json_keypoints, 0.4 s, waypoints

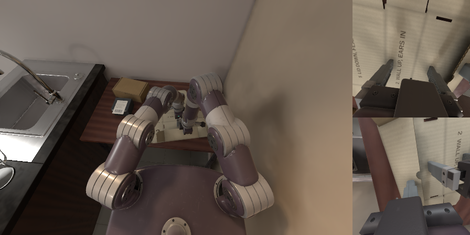R 427 -33 816, 12 5 -99, 98 18 13, 0. L 535 20 795, 0 0 -100, -98 -18 0, 93. Base. Head 3 57. Camera 6 4 1623, 55 3 -84, 5 -100 0
{"right": {"points": [412.6, -38.8, 935.1, 417.7, -34.4, 814.8, 437.2, -30.9, 817.5]}, "left": {"points": [534.9, 20.6, 914.8, 479.6, 10.4, 794.7, 590.7, 30.6, 794.9]}, "base": [0.0, 0.0, 0.000], "head": [0.052, 0.995]}

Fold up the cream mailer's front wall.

{"right": {"points": [414.7, -39.0, 926.1, 418.9, -34.7, 805.9, 438.6, -31.1, 808.4]}, "left": {"points": [531.5, 20.7, 904.1, 475.6, 10.9, 784.1, 587.9, 30.4, 784.2]}, "base": [0.0, 0.1, 0.000]}
